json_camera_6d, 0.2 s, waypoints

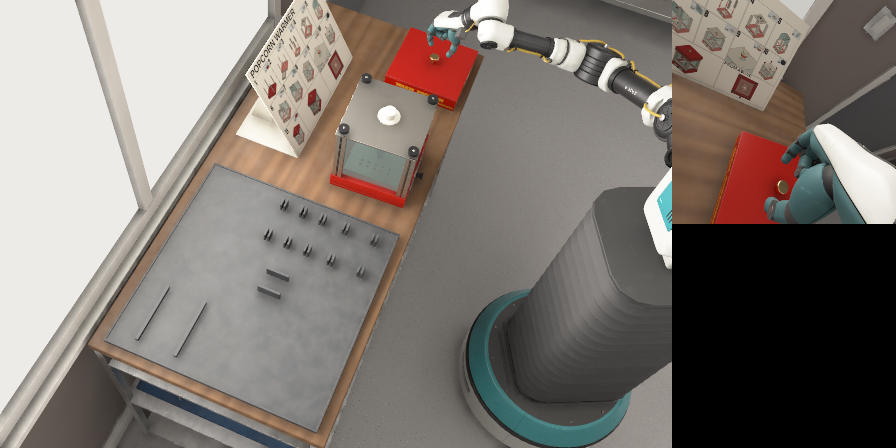R 291 -493 1952, -8 51 85, -76 -59 29, 29, tips 15 16 124, 15 77 125, 6 44 74, -10 40 66, -21 40 59. Base. Camera 1583, 8 -51 -86
{"arm": {"position": [0.291, -0.493, 1.952], "rotation": [-0.650, 0.623, -0.435, -0.756, -0.589, 0.287], "gripper": 0.029, "thumb": [0.015, 0.016, 0.124], "index": [0.015, 0.077, 0.125], "middle": [0.006, 0.044, 0.074], "ring": [-0.010, 0.040, 0.066], "little": [-0.021, 0.040, 0.059]}, "base": [0.000, 0.000, 0.000]}

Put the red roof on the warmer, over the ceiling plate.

{"arm": {"position": [0.297, -0.510, 2.010], "rotation": [-0.743, 0.542, -0.392, -0.664, -0.669, 0.333], "gripper": 0.029, "thumb": [0.015, 0.017, 0.124], "index": [0.015, 0.077, 0.125], "middle": [0.006, 0.044, 0.073], "ring": [-0.010, 0.040, 0.066], "little": [-0.021, 0.040, 0.059]}, "base": [0.000, 0.000, 0.000]}
